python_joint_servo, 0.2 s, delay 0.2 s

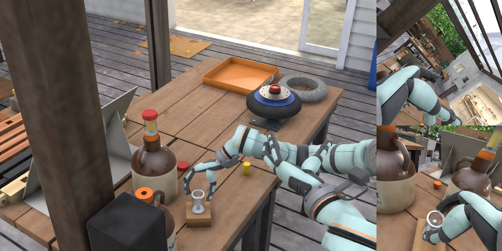R joints 50 51 -3 112 75 -103 99, 634 -270 97, 20 44 -87, 91 -41 0, 51, tips 13 8 104, 18 70 105, 3 72 106. L joints 131 87 -78 125 -10 4 -129, 458 9 468, -30 -94 17, -94 32 9, 81, tips 13 10 103, 18 -89 104, 3 -89 105. Torso joints 103. Base. Camera 640 616 898, 2 -84 -54, -100 0 -2
right.servo_j([0.866, 0.893, -0.053, 1.952, 1.317, -1.803, 1.722])
right.gripper.move(0.051)
right.move_thumb(0.013, 0.008, 0.104)
right.move_index(0.018, 0.070, 0.105)
right.move_middle(0.003, 0.072, 0.106)
left.servo_j([2.291, 1.512, -1.359, 2.174, -0.171, 0.062, -2.245])
left.gripper.move(0.081)
left.move_thumb(0.013, 0.010, 0.103)
left.move_index(0.018, -0.089, 0.104)
left.move_middle(0.003, -0.089, 0.105)
torso.move(0.103)
base.move(0.000, 0.000, 0.000)

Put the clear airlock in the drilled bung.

right.servo_j([0.824, 0.868, -0.057, 1.949, 1.259, -1.752, 1.685])
right.move_index(0.018, 0.071, 0.105)
left.servo_j([2.287, 1.512, -1.355, 2.174, -0.171, 0.061, -2.246])
